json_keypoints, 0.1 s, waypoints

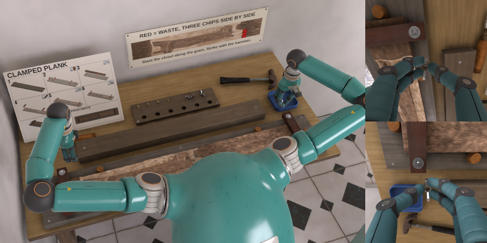R 406 -407 105, 1 -1 -100, -5 100 -1, 4, tips 0 -11 145, 12 9 146, -12 10 147. L 395 454 108, 0 0 -100, 98 -18 -1, 4, tips 0 11 145, 12 -9 146, -12 -10 147. Base. Camera -580 344 1376, 61 -20 -77, -30 -95 0
{"right": {"points": [405.2, -406.5, 225.3, 406.8, -419.0, 105.4, 405.7, -395.3, 105.2], "thumb": [0.0, -10.9, 145.4], "index": [11.5, 9.4, 146.4], "middle": [-11.5, 10.4, 146.8]}, "left": {"points": [395.7, 453.6, 227.5, 406.8, 451.8, 107.5, 383.4, 456.1, 107.6], "thumb": [0.0, 11.4, 145.3], "index": [11.5, -9.2, 146.5], "middle": [-11.5, -10.0, 146.7]}, "base": [0.0, 0.0, 0.000]}

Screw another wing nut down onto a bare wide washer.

{"right": {"points": [389.7, -422.0, 209.8, 390.9, -432.7, 89.9, 390.0, -412.7, 89.8], "thumb": [0.0, 0.1, 140.3], "index": [11.5, 1.5, 143.2], "middle": [-11.5, 1.0, 143.2]}, "left": {"points": [375.6, 493.3, 208.3, 385.8, 491.9, 88.4, 366.2, 495.6, 88.3], "thumb": [0.0, -0.1, 140.3], "index": [11.5, -0.9, 143.1], "middle": [-11.5, 0.0, 142.7]}, "base": [-0.2, 0.2, 0.000]}
